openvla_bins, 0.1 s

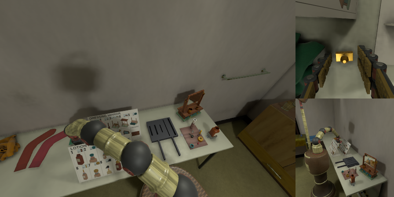R -536 423 988, 1 73 68, 32 64 -70, 51. Base. Head -33 43. Camera 1015, 1 -73 -68

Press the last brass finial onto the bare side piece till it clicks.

128 129 129 128 128 128 98 128 128 128 128 128
